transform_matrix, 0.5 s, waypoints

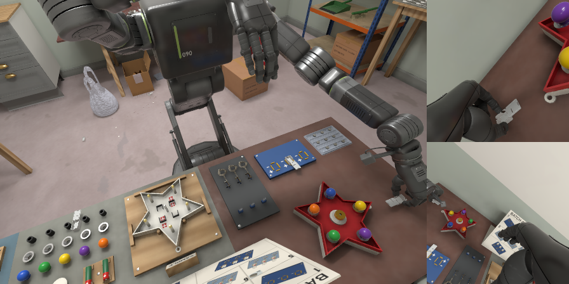R 437 28 1187, 0 0 -100, 100 0 0, 96, tips 15 -12 123, 21 106 124, 4 106 125, -13 107 122, -28 104 102. L 721 375 803, 1 21 -98, -100 3 0, 7, tips 15 -31 125, 16 -62 126, 7 -44 71, -10 -40 62, -21 -39 56. Base. Camera 817 -205 1420, -65 20 -74, 37 93 -8
right matrix: 0.000 1.000 -0.001 0.437 1.000 0.000 0.002 0.028 0.002 -0.001 -1.000 1.187; gripper: 0.096; thumb: 0.015 -0.012 0.123; index: 0.021 0.106 0.124; middle: 0.004 0.106 0.125; ring: -0.013 0.107 0.122; little: -0.028 0.104 0.102
left matrix: -0.032 -0.999 0.006 0.721 -0.977 0.032 0.213 0.375 -0.213 0.001 -0.977 0.803; gripper: 0.007; thumb: 0.015 -0.031 0.125; index: 0.016 -0.062 0.126; middle: 0.007 -0.044 0.071; ring: -0.010 -0.040 0.062; little: -0.021 -0.039 0.056
base: 0.000 0.000 0.000

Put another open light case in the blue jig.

right matrix: 0.000 1.000 -0.001 0.436 1.000 0.000 -0.001 0.028 -0.001 -0.001 -1.000 1.188
left matrix: -0.038 -0.999 0.006 0.721 -0.977 0.038 0.211 0.375 -0.211 0.002 -0.977 0.848; gripper: 0.000; thumb: 0.016 -0.039 0.123; index: 0.017 -0.054 0.124; middle: 0.007 -0.044 0.066; ring: -0.010 -0.042 0.058; little: -0.021 -0.041 0.053
base: 0.001 0.000 0.000
